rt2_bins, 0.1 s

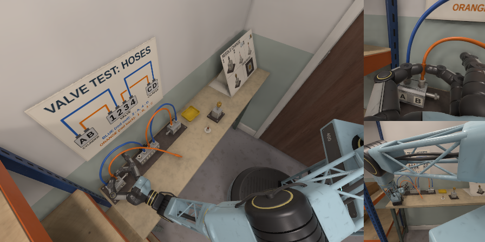R 966 287 106, 98 -15 13, -16 -99 5, 4, tips 0 -16 160, 30 94 176, 0 11 160, -30 94 177. Camera 624 401 831, 16 -55 -82, -96 -30 1

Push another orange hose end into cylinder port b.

0 127 128 126 130 131 128 255 128 128 128 128 128 128 128 128 128 128 128 128
